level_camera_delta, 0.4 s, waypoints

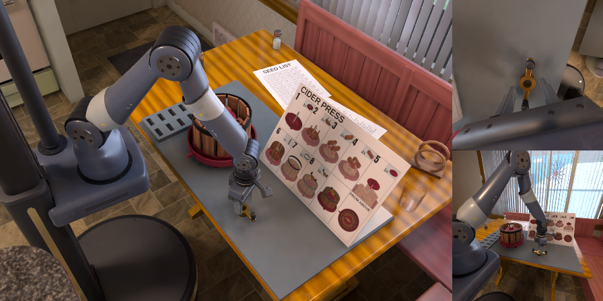R 48 1055 757, -1 100 0, -51 0 -86, 50. Base. Camera 1862, 0 73 68, 100 0 0

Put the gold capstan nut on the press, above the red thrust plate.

R500531500500501500500 B500500500
